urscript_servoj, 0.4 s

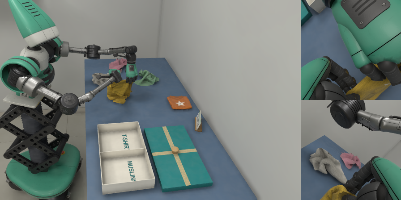R joints 73 15 -62 78 112 -62 -58, 483 145 144, -11 46 -88, -20 86 47, 3, tips 15 34 125, 22 51 126, 5 53 127, -13 49 123, -27 49 109. L joints 85 24 -55 66 71 -103 -42, 593 166 144, -11 46 -88, -20 86 47, 2, tips 16 -37 125, 22 -55 126, 5 -53 126, -12 -47 122, -28 -49 110. Torso joints 208. Base. Camera 738 -1452 990, 1 85 -52, 100 3 7
servoj([1.2804, 0.2633, -1.0749, 1.3585, 1.9589, -1.0844, -1.0108]) # right
rq_move(248) # right
set_thumb([0.015, 0.034, 0.125]) # right
set_index([0.022, 0.051, 0.126]) # right
set_middle([0.005, 0.053, 0.127]) # right
set_ring([-0.013, 0.049, 0.123]) # right
set_little([-0.027, 0.049, 0.109]) # right
servoj([1.4819, 0.4205, -0.9579, 1.1488, 1.2355, -1.8005, -0.7319]) # left
rq_move(249) # left
set_thumb([0.016, -0.037, 0.125]) # left
set_index([0.022, -0.055, 0.126]) # left
set_middle([0.005, -0.053, 0.126]) # left
set_ring([-0.012, -0.047, 0.122]) # left
set_little([-0.028, -0.049, 0.110]) # left
set_torso([0.208])
set_base([0.000, 0.000, 0.0000])

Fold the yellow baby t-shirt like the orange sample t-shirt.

servoj([1.2043, 0.2973, -1.0419, 1.3799, 1.9797, -1.0576, -1.0797]) # right
rq_move(255) # right
set_thumb([0.021, 0.078, 0.102]) # right
set_index([0.017, 0.025, 0.112]) # right
set_middle([0.005, 0.037, 0.118]) # right
set_ring([-0.012, 0.047, 0.121]) # right
set_little([-0.027, 0.048, 0.109]) # right
servoj([1.4896, 0.3619, -1.0011, 1.0885, 1.1997, -1.8033, -0.7402]) # left
rq_move(255) # left
set_thumb([0.021, -0.079, 0.100]) # left
set_index([0.019, -0.031, 0.114]) # left
set_middle([0.005, -0.040, 0.119]) # left
set_base([0.000, 0.000, 0.0001])
